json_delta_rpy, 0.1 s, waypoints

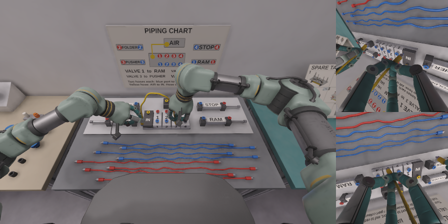R 480 -34 176, 11 14 -98, 62 77 18, 0, tips 0 -6 144, 6 1 147, -7 2 147. L 476 121 174, 30 -57 -76, -35 68 -65, 0, tips 0 4 143, 7 0 148, -7 -1 147. Base. Head 0 50. Camera 103 1 671, 64 0 -77, 0 -100 0

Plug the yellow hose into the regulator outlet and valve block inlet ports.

{"right": {"position": {"x": 25.4, "y": 27.5, "z": -1.0}, "rotation": {"roll": 6.2, "pitch": -1.3, "yaw": -5.4}, "grip": 0.29, "thumb": {"thumb_x": 0.0, "thumb_y": 23.2, "thumb_z": -16.6}, "index": {"index_x": -35.8, "index_y": -18.4, "index_z": -34.5}, "middle": {"middle_x": 35.8, "middle_y": -18.7, "middle_z": -34.3}}, "left": {"position": {"x": 14.6, "y": 0.0, "z": -0.5}, "rotation": {"roll": -5.5, "pitch": -0.4, "yaw": 3.9}, "grip": 0.29, "thumb": {"thumb_x": 0.0, "thumb_y": -19.6, "thumb_z": -13.8}, "index": {"index_x": -37.9, "index_y": 17.9, "index_z": -36.0}, "middle": {"middle_x": 36.7, "middle_y": 18.5, "middle_z": -35.0}}, "base": {"forward": 0.5, "left": -0.5, "turn_left": 0.0}}
